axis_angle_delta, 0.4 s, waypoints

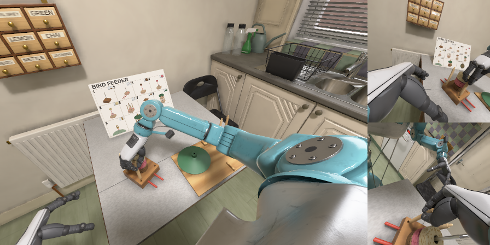R 473 -158 891, 3 3 -100, 0 100 3, 1, tips 16 38 124, 21 52 125, 4 55 125. L 454 32 895, 0 -82 -57, -100 0 0, 96, tips 15 12 123, 21 -106 124, 4 -106 125. Base. Head -45 41. Camera 130 -60 1368, 54 -54 -65, -70 -71 0

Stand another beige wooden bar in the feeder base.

right position: -0.2 0.0 -0.6; rotation: 0.87 0.29 0.40 1.2; gripper: 0.0; thumb: 0.0 1.1 -0.4; index: -0.1 -0.6 -0.2; middle: 0.1 -0.6 -0.3
left position: 0.0 0.0 0.0; rotation: 0.83 -0.48 0.28 0.6
base: 0.0 0.0 0.0
head: 0.1 0.0
